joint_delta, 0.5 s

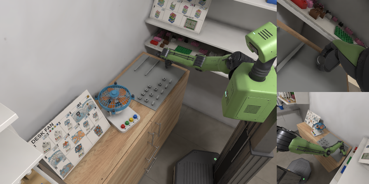R joints 26 42 44 -79 92, 412 -650 823, 0 0 -100, -41 -91 0, 31, tips 15 22 124, 24 69 125, 6 68 125, -10 40 65. Torso joints 756. Base. Camera 444 761 2041, 10 -66 -74, -99 -16 1

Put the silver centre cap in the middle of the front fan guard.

R537508527400527484t502517497i499492498m500495498r500500495 B500500500
